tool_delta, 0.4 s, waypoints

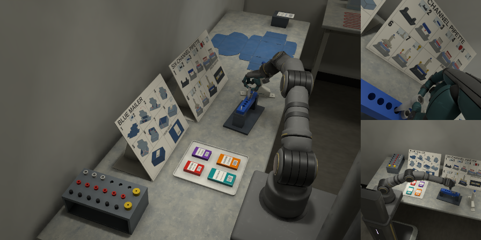R 325 835 1255, -2 100 4, -71 -4 70, 4, tips 15 27 91, 16 49 92, 5 38 53. Base. Camera 991, 1 63 78, 100 -2 0

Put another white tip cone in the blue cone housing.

R500498547500500500496t500507497i501492496m500500500
